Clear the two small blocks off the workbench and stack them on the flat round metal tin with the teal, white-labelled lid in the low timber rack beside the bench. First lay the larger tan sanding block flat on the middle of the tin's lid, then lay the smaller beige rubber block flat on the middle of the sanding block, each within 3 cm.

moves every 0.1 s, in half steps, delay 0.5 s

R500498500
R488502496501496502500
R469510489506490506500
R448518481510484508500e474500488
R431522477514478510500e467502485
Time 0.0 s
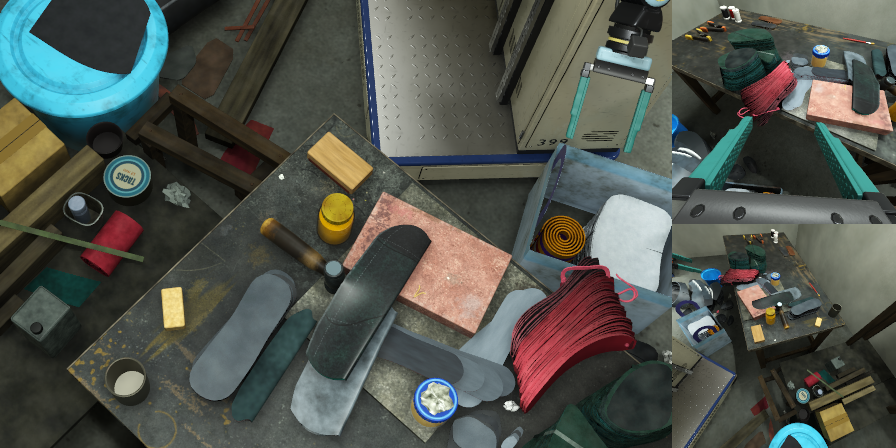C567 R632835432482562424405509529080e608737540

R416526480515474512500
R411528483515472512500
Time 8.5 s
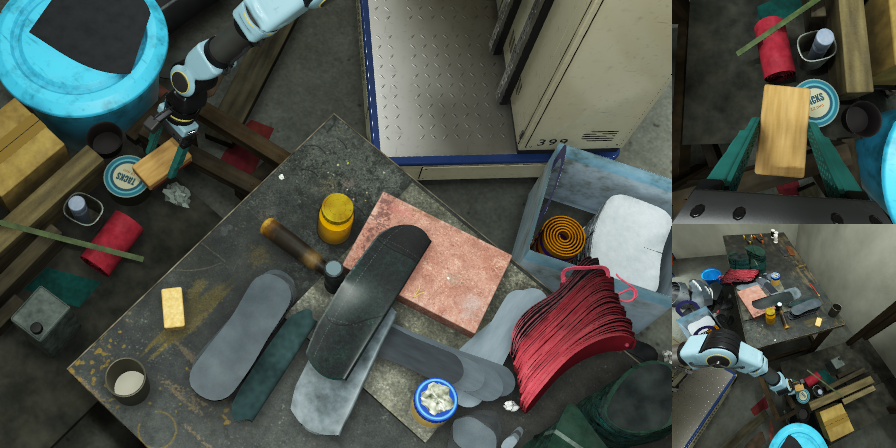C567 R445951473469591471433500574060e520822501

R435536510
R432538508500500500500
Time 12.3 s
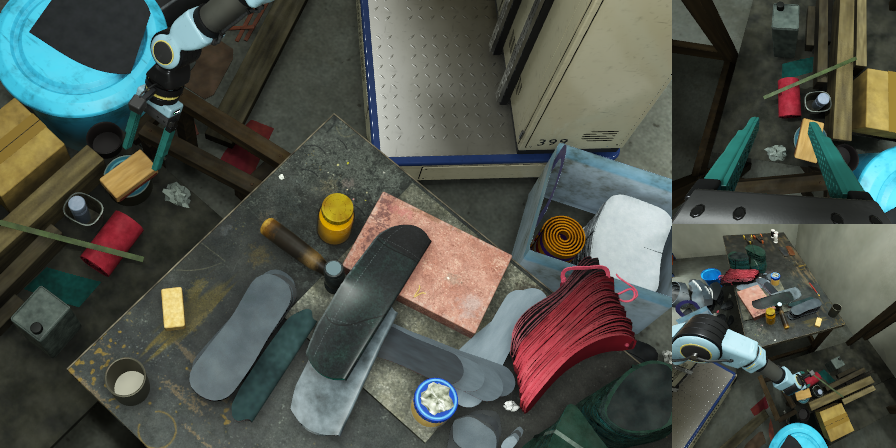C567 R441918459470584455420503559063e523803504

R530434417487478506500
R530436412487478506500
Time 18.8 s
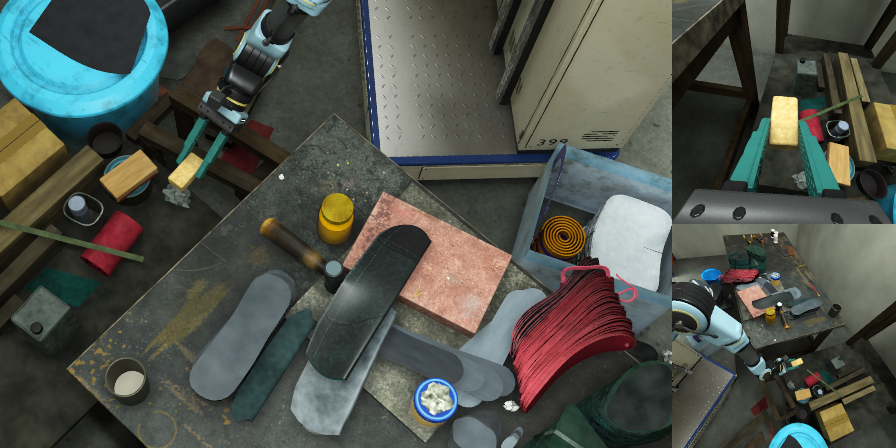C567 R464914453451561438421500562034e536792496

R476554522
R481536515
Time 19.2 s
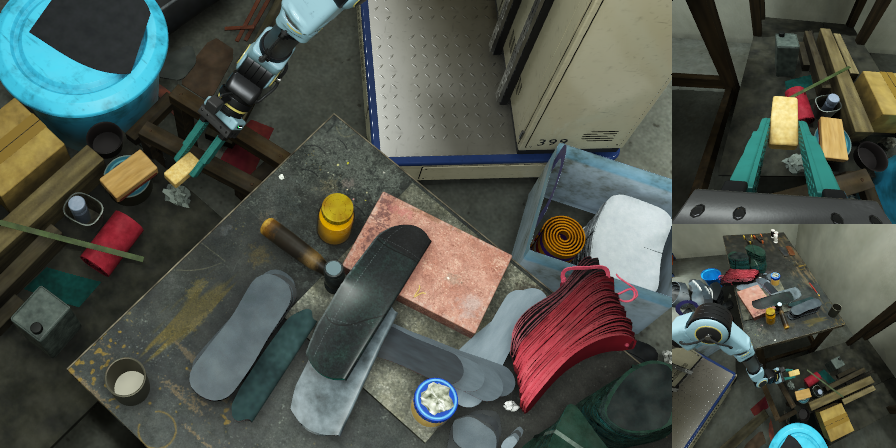C567 R460933463444562445430500571034e531809492

hold
R477508508
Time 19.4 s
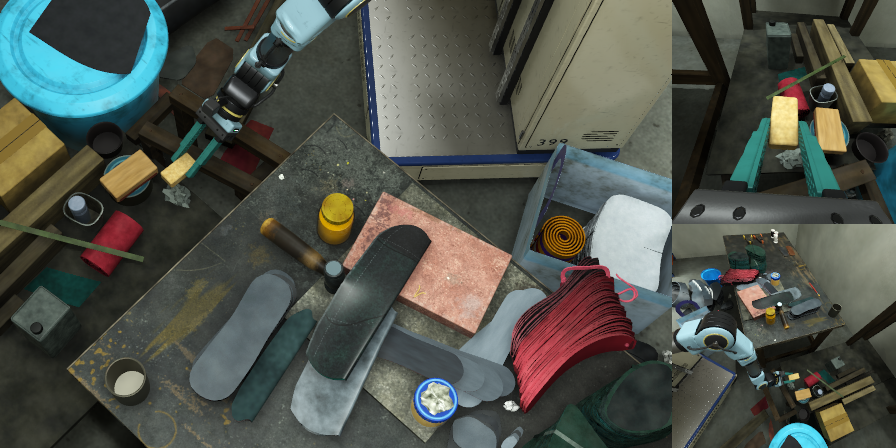C567 R457940466442562446432500573034e529816492

R453520516
R437528524
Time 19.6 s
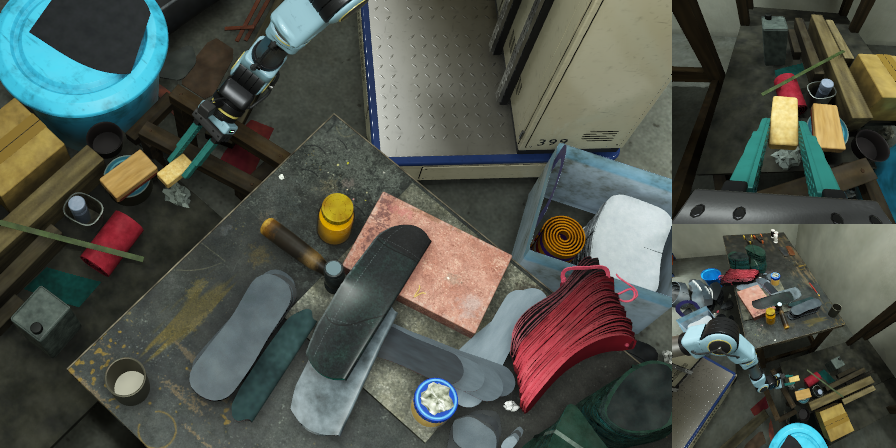C567 R455944467442562447432500574034e527821493

R431530525
R431532525
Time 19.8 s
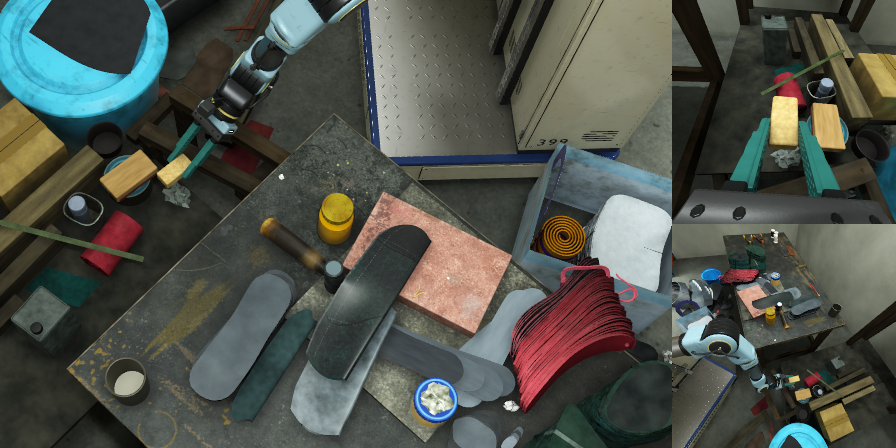C567 R455944467442562447432500574034e526821493

R436534522
R447536517
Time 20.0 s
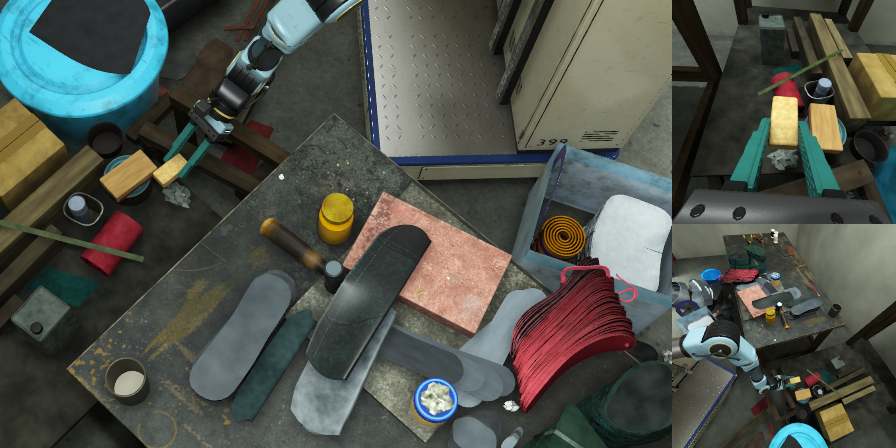C567 R451945469442562447432500574034e525822494

R459534514e486556523
R473532510e495546515
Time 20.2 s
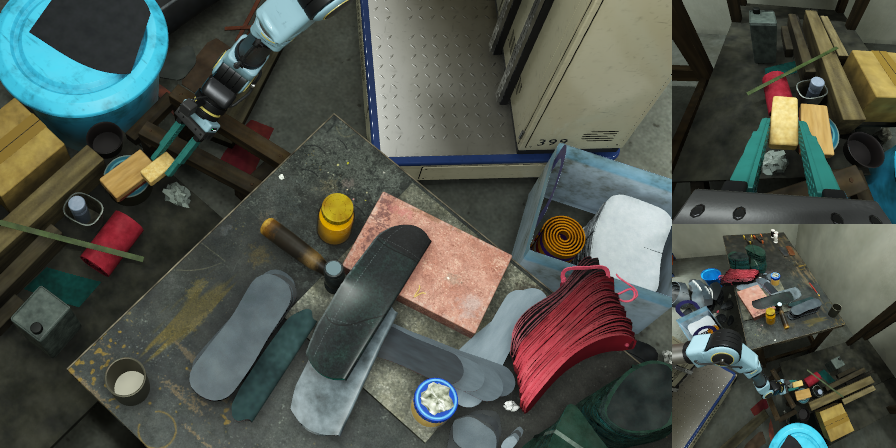C567 R444949471442562446432500573034e521827498

R483530506
R490524504
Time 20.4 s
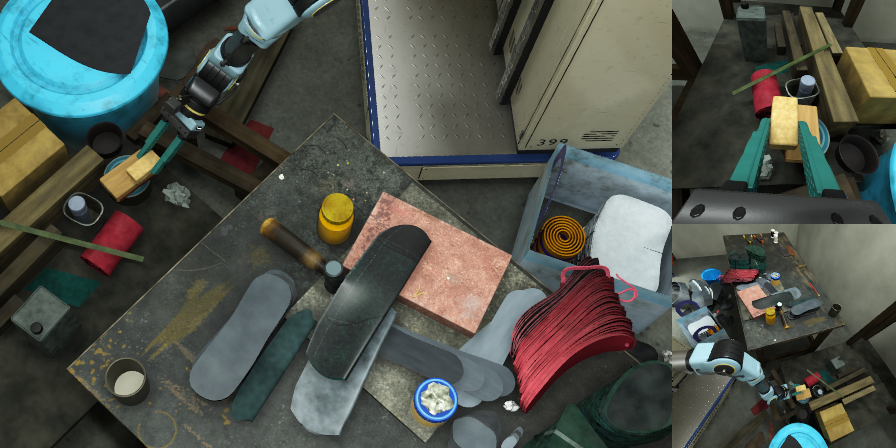C567 R437953473442562446432500573034e517832503

R498516501
R500506500
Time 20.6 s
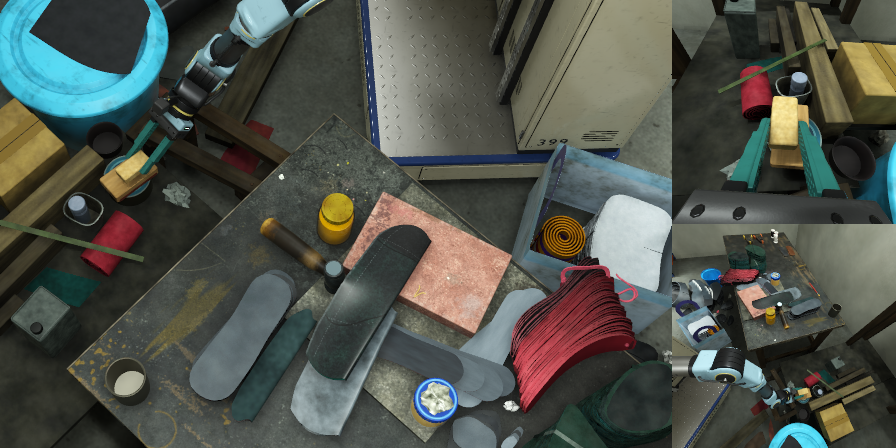C567 R431957475442562446432501574034e514839507

R501502502501500502519
hold
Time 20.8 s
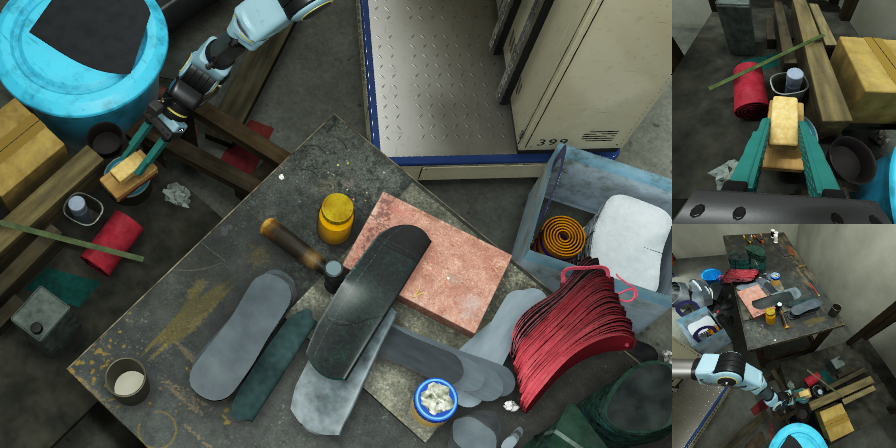C567 R428961476442562446432500574034e513844509

hold
hold
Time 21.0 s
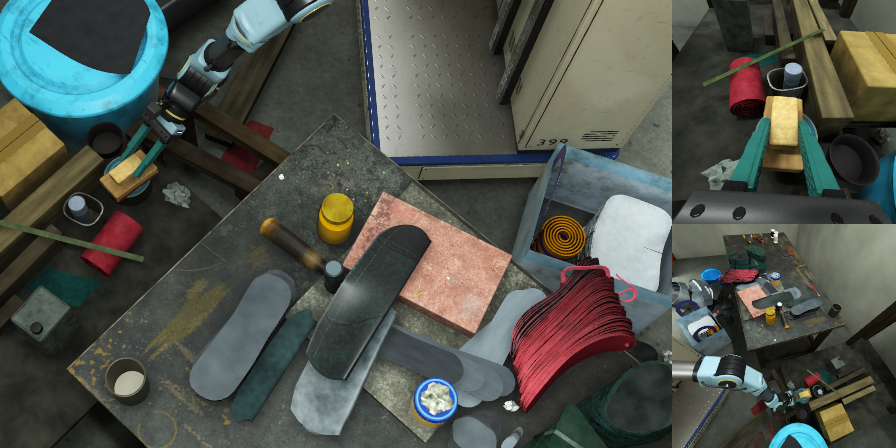C567 R427964476442562446432500574034e513848511

hold
hold
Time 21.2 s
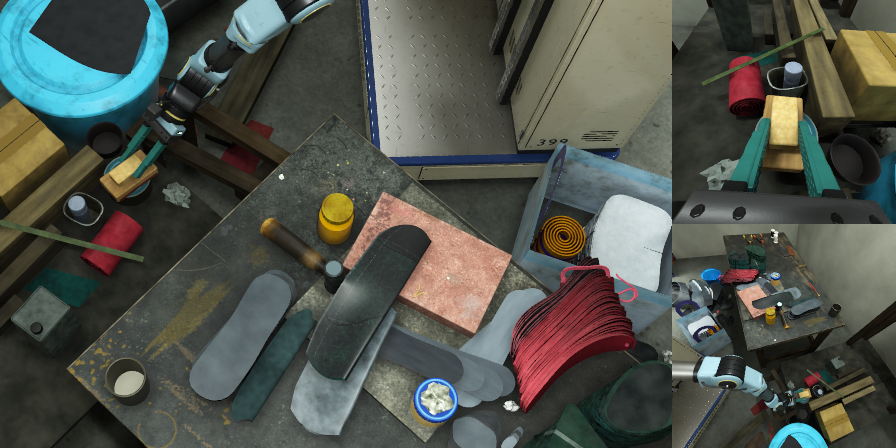C567 R427964476442562447432500574036e513849511

hold
R506480506
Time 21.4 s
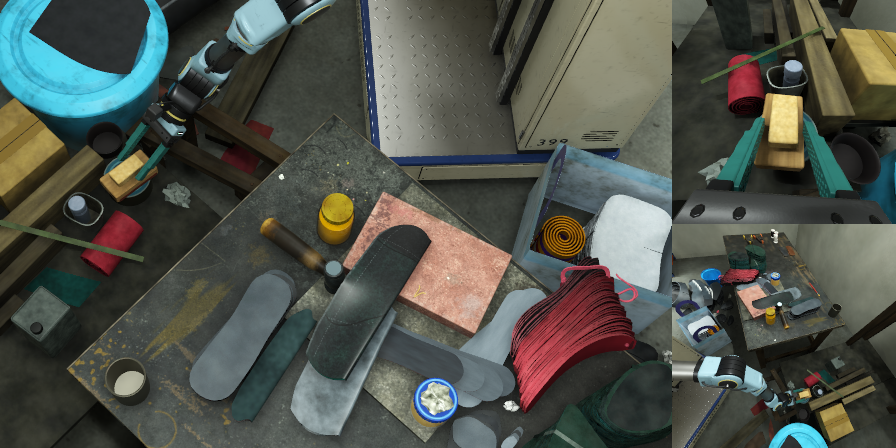C567 R427965476442562447432500574053e513849511

R512460511
R517446515
R522438519
R524428523
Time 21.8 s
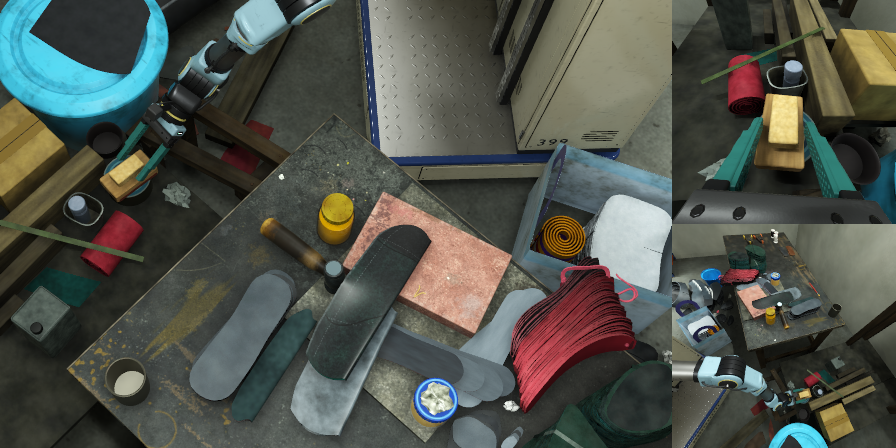C567 R427964476442561447432500574053e513849511

R527422523
R526428522e512426493
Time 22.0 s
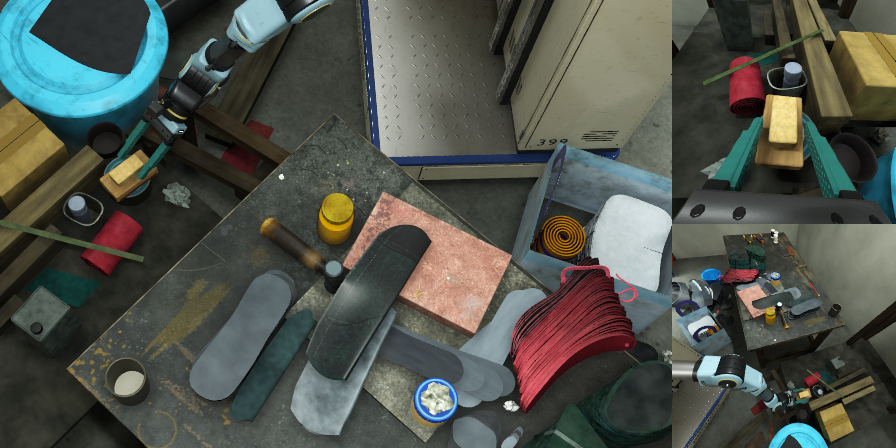C567 R428962477442561447432500574053e513847510

R523436521
R518446517
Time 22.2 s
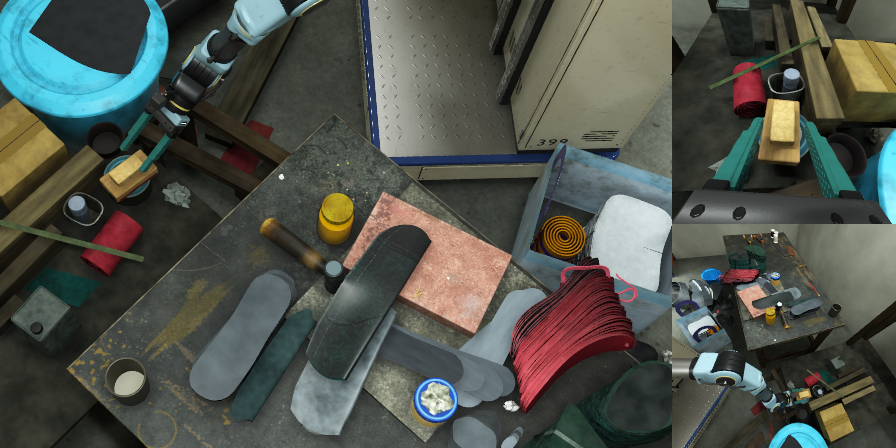C567 R430956479442561447432500574053e513841509

R514454515
R509474506
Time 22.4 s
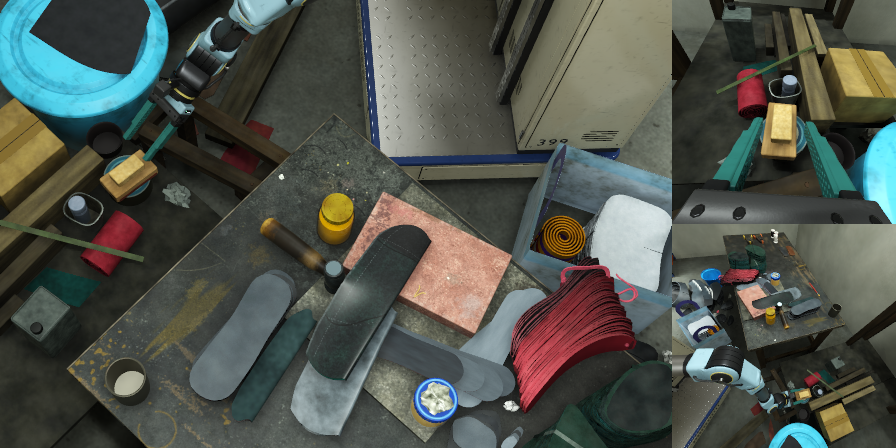C567 R433948482442561447432499574053e514832508

R504490502
hold
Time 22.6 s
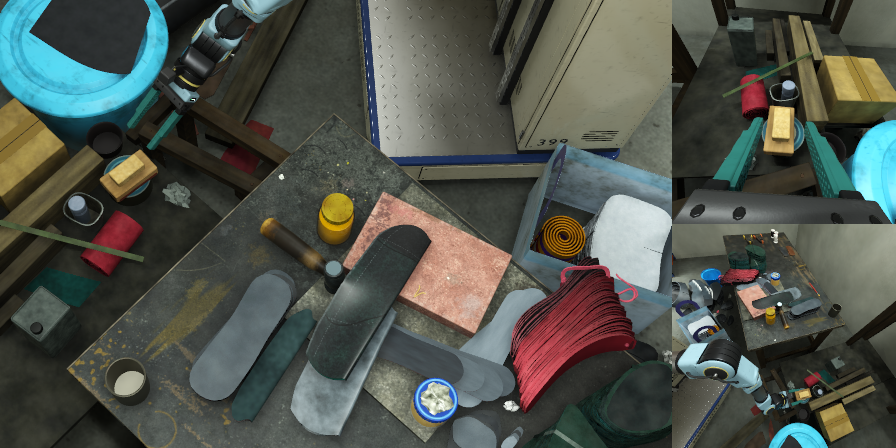C567 R436940484442561447432499574053e515823507

hold
hold
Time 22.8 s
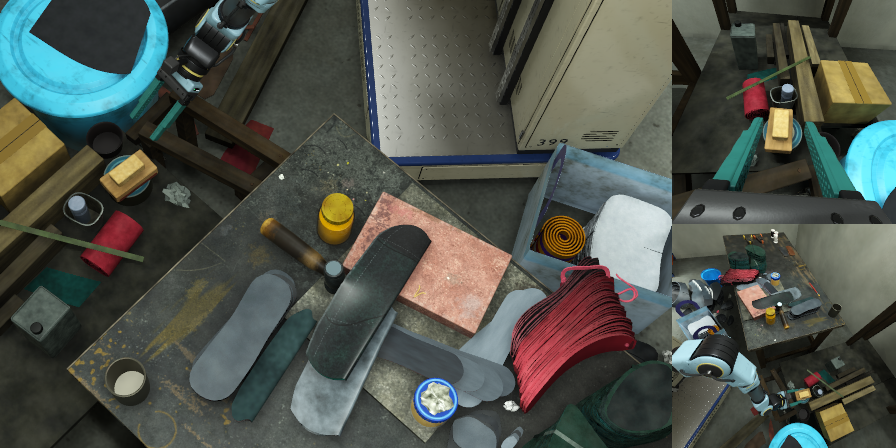C567 R438934486442561447432499574053e516817507

hold
hold
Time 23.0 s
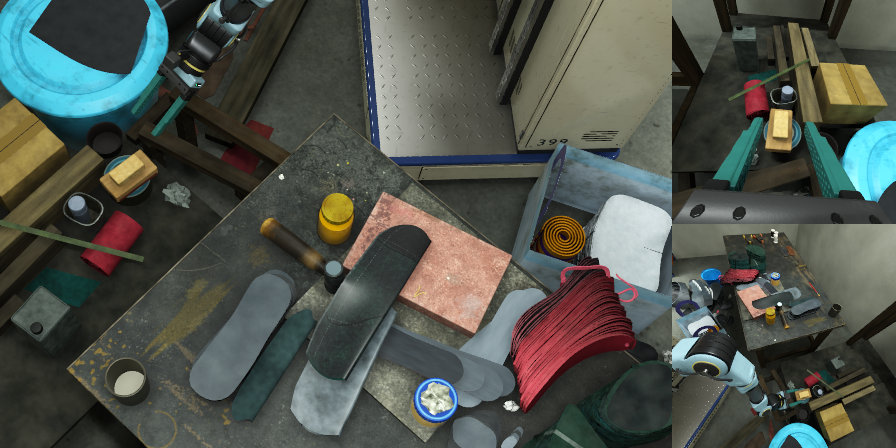C567 R438932486442561447432499574053e517814508

R500500500
hold
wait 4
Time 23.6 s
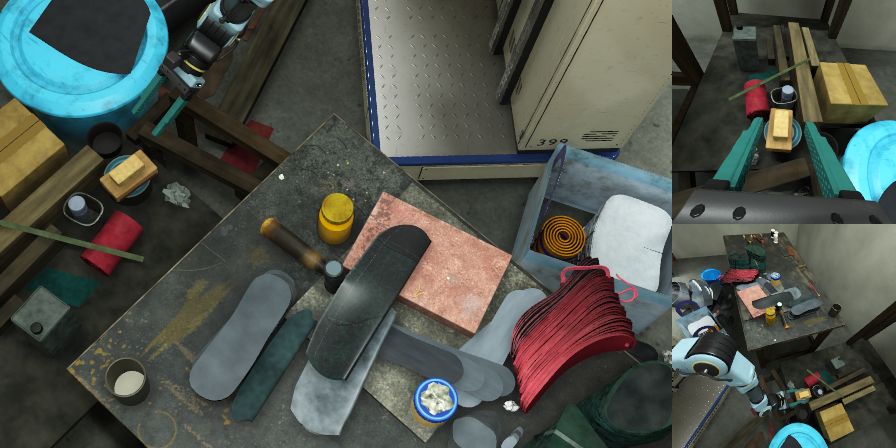C567 R439933486442561447432500573053e516814508

hold
hold
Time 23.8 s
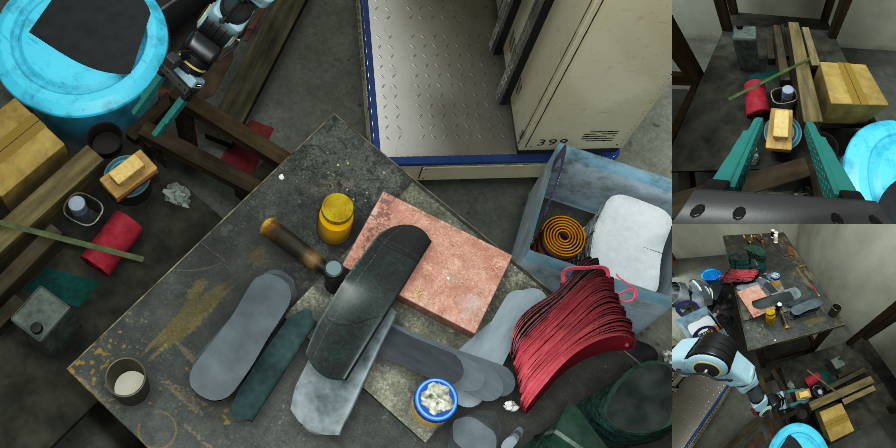C567 R438933486442562447432500573053e516814508

hold
hold
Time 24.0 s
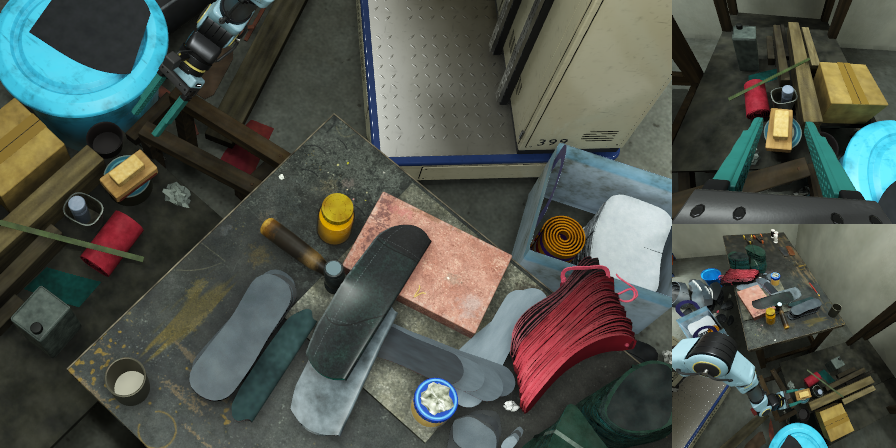C567 R438933486442561447432500573053e516814508

hold
hold
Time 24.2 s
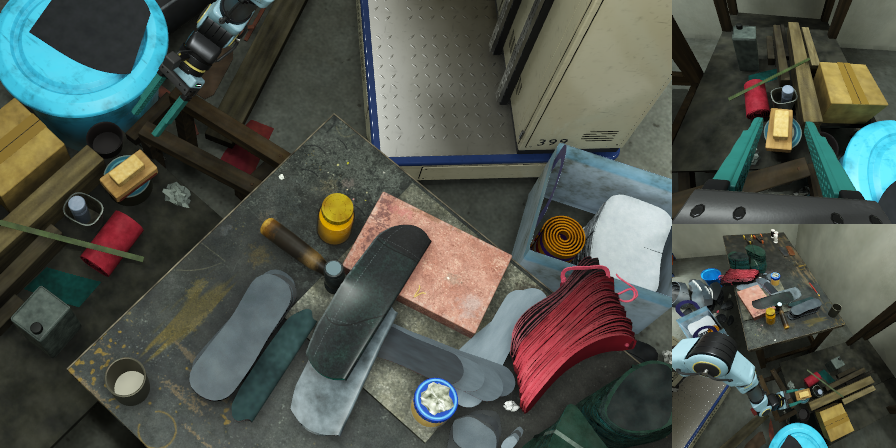C567 R438933486442561447432500573053e516814508

hold
hold
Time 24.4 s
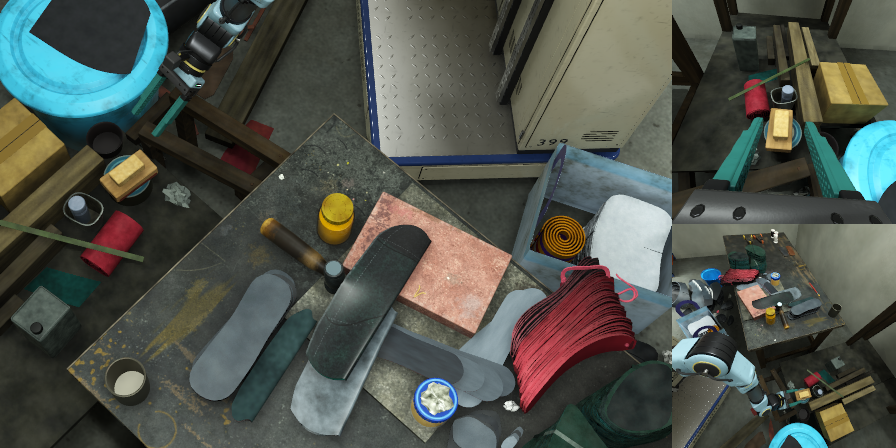C567 R438933486442561447432500573053e516814508

done
